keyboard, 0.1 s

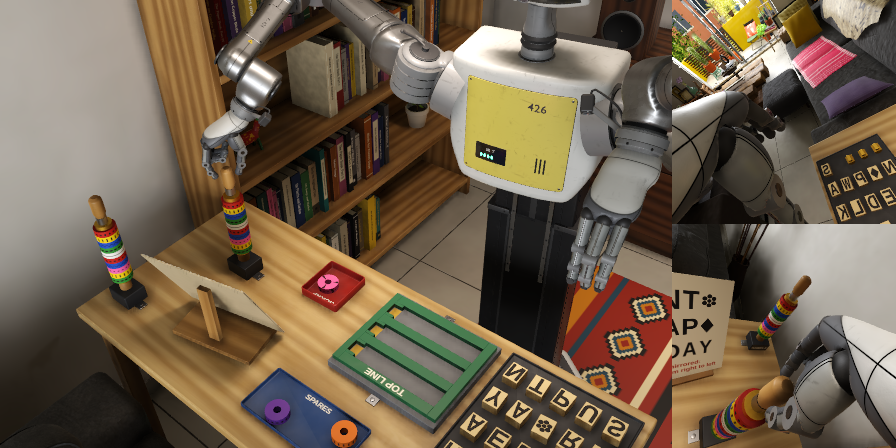R -310 882 1287, 0 100 0, -98 -1 -18, 22, tips 14 24 134, 16 78 135, 7 47 80, -11 43 71. L 318 652 710, 0 100 0, 55 0 83, 104, tips 9 10 133, 25 -112 135, 6 -113 135, -11 -113 131. Base. Camera 1990, -4 63 77, 100 7 0

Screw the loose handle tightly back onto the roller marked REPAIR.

-
